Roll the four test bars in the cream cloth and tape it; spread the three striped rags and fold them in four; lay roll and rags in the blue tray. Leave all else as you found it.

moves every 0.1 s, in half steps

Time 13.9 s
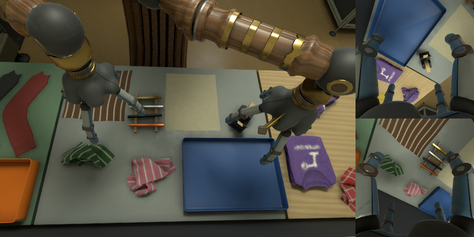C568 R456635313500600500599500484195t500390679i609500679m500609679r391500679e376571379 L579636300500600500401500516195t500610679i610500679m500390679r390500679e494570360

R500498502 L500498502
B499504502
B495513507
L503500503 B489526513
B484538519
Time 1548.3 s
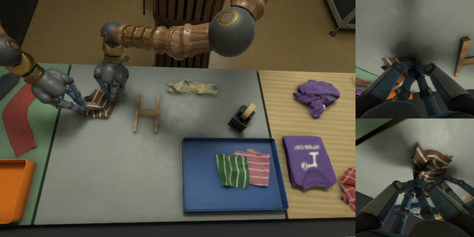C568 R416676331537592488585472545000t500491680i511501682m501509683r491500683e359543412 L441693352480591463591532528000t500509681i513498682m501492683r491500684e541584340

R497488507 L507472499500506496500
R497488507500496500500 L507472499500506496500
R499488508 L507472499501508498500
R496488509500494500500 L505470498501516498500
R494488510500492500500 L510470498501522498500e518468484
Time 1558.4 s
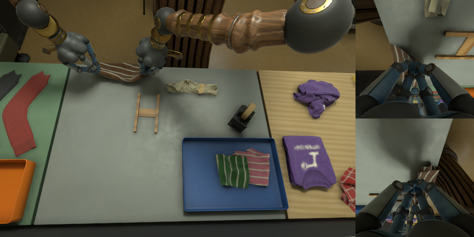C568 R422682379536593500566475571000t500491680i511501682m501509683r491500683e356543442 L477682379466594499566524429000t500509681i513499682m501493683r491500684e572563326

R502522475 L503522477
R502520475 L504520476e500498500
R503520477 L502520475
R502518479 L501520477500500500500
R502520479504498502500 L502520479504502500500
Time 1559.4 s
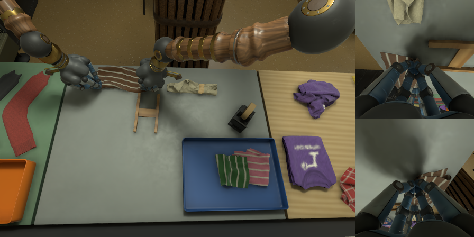C568 R422693366536593508564470570000t500491680i511501682m501509683r491500683e357555423 L477693367466594507565529429000t500509681i513499682m501493683r491500684e574562326

R502504494502498501500 L502504494e504504500
Le502506501
hold
hold
R502496501i459499470r543500469
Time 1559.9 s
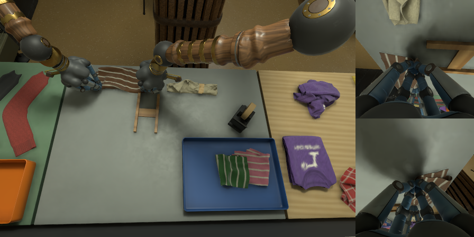C568 R422694365535593510564468570000t500491680i511501682m501509683r491500683e357556421 L477695365466594510564530430000t500509681i513499682m501493683r491500684e575564326

R504496502t500518487i469499478m499472482r531500479
R506496502497500501500t500501495i492499491m499492491r506500493
R506496500t500489500i507499496m499511497r496500493
R504494500497502501500t500489500i510499497m499509496r490501497
R504494500t500489501i509499498m499510498r490501498
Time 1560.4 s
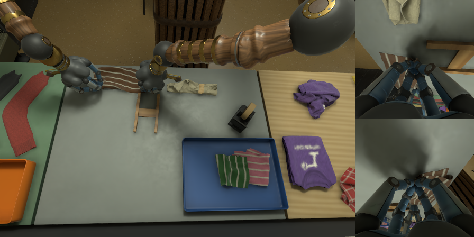C568 R423694365535593508564470571013t500482679i516500678m500515679r488500678e357555422 L477695365466594510564530430000t500509681i513499682m501493683r491500684e575564326

R504496502498502499500t500496500i506500500m500506500
R506494502496500498500t500500499i501500501
R502482505494498498500t500502500
R497470507493496497500
R495468511491494496500e497482533
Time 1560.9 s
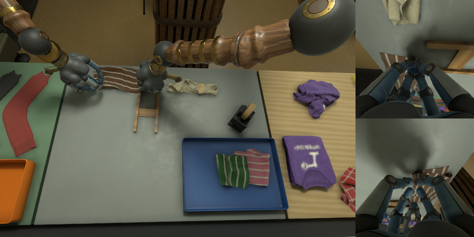C568 R423690365536593505563472572021t500479679i521500679m500520679r479500679e356553426 L477695365466594510564530430000t500509681i513499682m501493683r491500684e575564326

R494474515492492494500e497484533
R496484516496482494500
R498494516500472494500
R499498517502468494500
R500500522502468494500
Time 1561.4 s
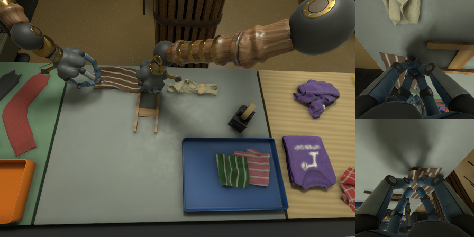C568 R421687369540591508549471582021t500480679i521500679m500520679r479500679e356551430 L477694365466594510564530430000t500509681i513499682m501493683r491500684e575564326

R500500526502472494500
R498500530502474496500e500506494
R498500530502476496500e499498491
R501498529502480496500
R503498525501484498500
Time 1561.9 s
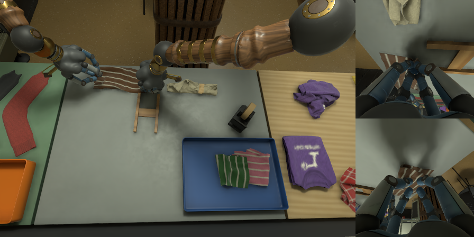C568 R421687376540589519525469591021t500480679i521500679m500520679r479500679e356552429 L477695366466594510564530430000t500509681i513499682m501493683r491500684e575564326

R501498524501486498500
R500500522501490498500
R500500515500494500500
R502498510
hold
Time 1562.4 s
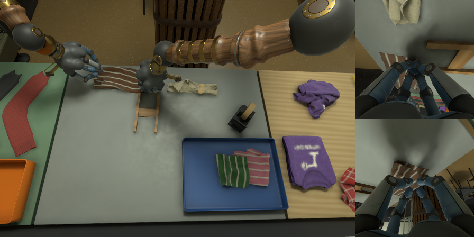C568 R420687381539589523516468593021t500480679i521500679m500520679r479500679e356552431 L477695365466594510564530430000t500509681i513499682m501493683r491500684e575564326

hold
hold
R502506505500494500500t500496500i504500500m500505500r496500500
R503512508499490497500
R502512510499488497500
